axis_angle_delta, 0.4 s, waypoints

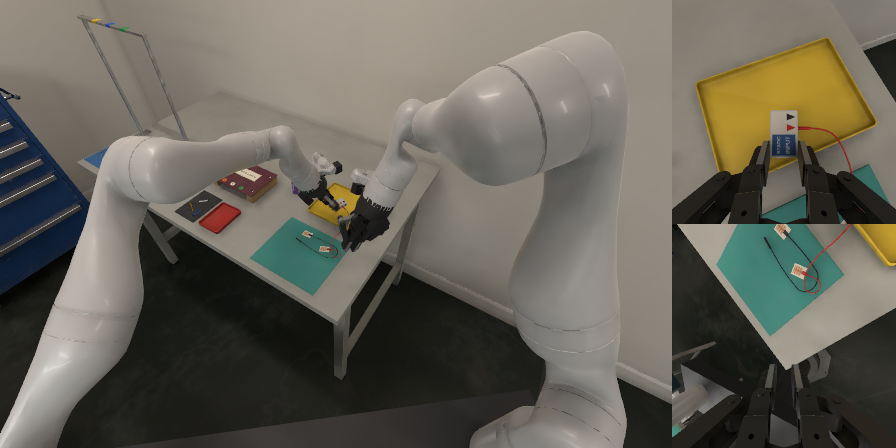R 478 -104 170, -6 38 -92, 15 -91 -39, 16. L 719 -79 75, 22 -44 -87, -88 -47 1, 29. Camera 23 -10 742, 67 -8 -74, -12 -99 0

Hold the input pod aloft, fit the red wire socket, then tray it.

right position: 0.0 0.0 0.0; rotation: -0.48 0.78 0.41 0.2
left position: 0.5 -1.2 -3.9; rotation: 0.21 -0.26 0.94 2.1; gripper: 0.0
